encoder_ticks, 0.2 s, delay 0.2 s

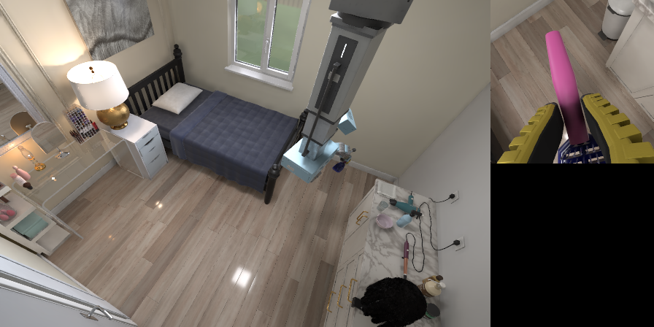R joints 12 10 -32 34 108 36 -50, 641 -114 299, 49 -11 -87, -12 -99 6, 21. Torso joints 305. Base. Camera -965 -307 1792, 49 41 -77, 68 -73 5
2180,2163,1688,2438,3280,2462,1480,21,305,0,0,2048

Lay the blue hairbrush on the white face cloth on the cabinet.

2181,2164,1689,2438,3280,2463,1481,6,305,31,-110,2091
